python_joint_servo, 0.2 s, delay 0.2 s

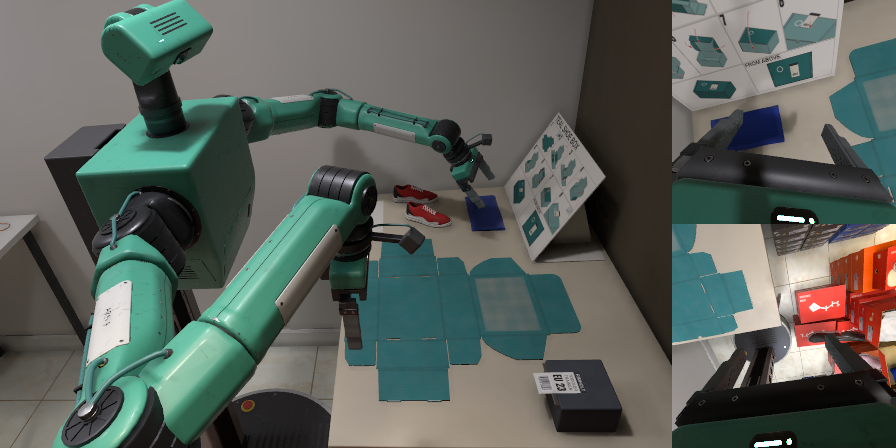R joints 106 68 -88 131 -74 98 -115, 409 -288 396, 0 0 -100, 0 -100 0, 110. L joints 58 60 -68 88 57 -54 9, 712 444 165, 55 0 -84, -34 -91 -22, 110. Torso joints 718. Base. Camera 497 -858 940, -15 82 -55, 99 9 -12
right.servo_j([1.850, 1.179, -1.536, 2.294, -1.295, 1.716, -2.004])
right.gripper.move(0.110)
left.servo_j([1.009, 1.049, -1.185, 1.542, 1.000, -0.943, 0.149])
left.gripper.move(0.110)
torso.move(0.718)
base.move(0.000, 0.000, 0.000)

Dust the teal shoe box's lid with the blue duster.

left.servo_j([0.980, 1.070, -1.158, 1.507, 1.175, -1.156, 0.367])
base.move(0.000, 0.000, -0.001)
